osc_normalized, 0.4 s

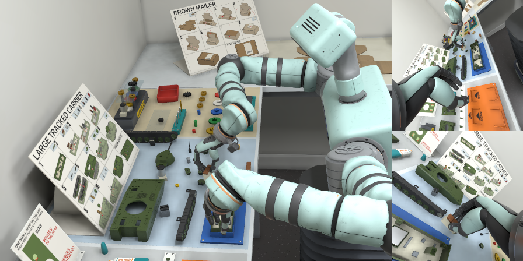R 467 20 110, 0 0 -100, 99 -16 0, 10, tips 13 29 104, 18 52 105, 4 51 105. L 394 348 204, 0 0 -100, -53 85 0, 26, tips 13 -20 104, 18 -59 105, 4 -58 105. Base. Camera 268 1125 919, 17 -84 -52, -99 -14 -9

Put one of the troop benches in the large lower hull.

[-0.062, 0.221, -0.002, -0.007, -0.003, 0.112, 1.00, 0.001, -0.008, 0.002, 0.000, 0.000, 0.000, 0.000, 0.000, 0.000, 0.000, 0.002, -0.001, 0.000, 0.000, 0.000, 0.35, 0.000, 0.000, 0.000, 0.000, 0.000, 0.000, 0.000, 0.000, 0.000, 0.000, 0.000, 0.000]
